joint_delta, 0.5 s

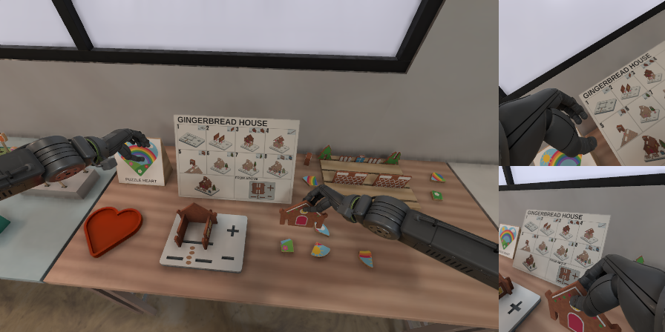R joints 42 62 -68 118 43 -27 73, 477 -121 193, 0 64 -77, 99 10 8, 3, tips 13 28 104, 18 45 106, 4 44 105, -10 40 102, -24 41 92. L joints 82 85 -95 114 45 -22 58, 542 341 301, 38 -25 -89, -92 3 -40, 29, tips 13 -18 104, 18 -60 105, 4 -60 105, -11 -60 102, -23 -62 92. Torso joints 890. Base. Camera 133 8 701, 69 6 -72, 9 -100 0

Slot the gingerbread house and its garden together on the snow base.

R464316525537315320612497t498513495i499492497m500500500r500497498l500500500 L499500500500499501501501t500500500i500499500m500500500r500500500l500500500 B500500500
